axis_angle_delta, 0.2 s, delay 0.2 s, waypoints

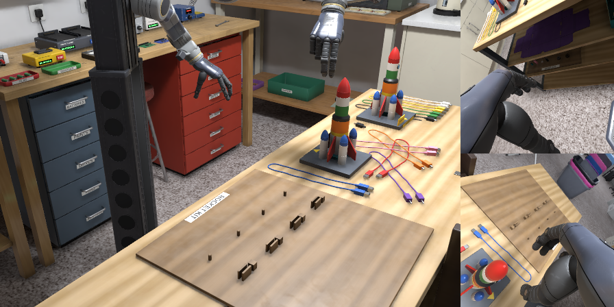R 509 -106 1078, 0 1 -100, -21 -98 -1, 56, tips 15 11 124, 24 83 125, 6 82 126, -10 41 64, -21 39 58. L 125 255 856, 0 0 -100, -100 0 0, 96, tips 15 12 123, 21 -106 124, 4 -106 125, -13 -107 122, -28 -104 102. Base. Camera 417 -1309 1428, -13 88 -45, 99 14 -1

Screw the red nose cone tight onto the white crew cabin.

right position: -6.2 -1.6 2.2; rotation: -0.76 0.60 -0.26 0.4; gripper: 5.6; thumb: 0.0 -0.1 0.0; index: 0.0 0.0 0.0; middle: 0.0 0.0 0.0; ring: 0.0 0.0 0.3; little: 0.0 0.0 0.1
left position: 0.0 -0.1 0.0; rotation: -0.37 0.05 0.93 0.3
base: 0.0 0.0 0.0
